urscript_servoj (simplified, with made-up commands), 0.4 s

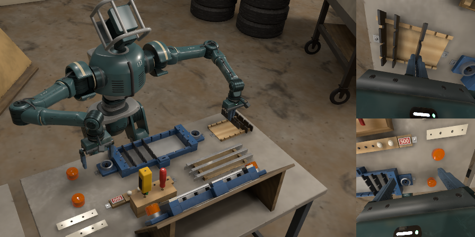R joints 100 70 -91 114 -83 95 -135, 401 -316 202, 0 1 -100, 0 -100 -1, 110. L joints 75 85 -86 100 86 -80 10, 387 475 82, 0 1 -100, -10 -99 -1, 4. Torso joints 442. Base. Camera 1432 -777 1296, -60 51 -61, 60 80 7
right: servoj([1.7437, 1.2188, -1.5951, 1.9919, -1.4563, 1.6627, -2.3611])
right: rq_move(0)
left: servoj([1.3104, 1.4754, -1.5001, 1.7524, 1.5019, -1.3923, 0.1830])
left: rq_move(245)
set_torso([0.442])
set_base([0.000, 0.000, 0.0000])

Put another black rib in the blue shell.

right: servoj([1.7409, 1.2193, -1.5967, 1.9925, -1.4588, 1.6591, -2.3615])
left: servoj([1.3472, 1.4110, -1.4980, 2.0117, 1.4697, -1.4592, 0.5043])
left: rq_move(254)
set_torso([0.443])
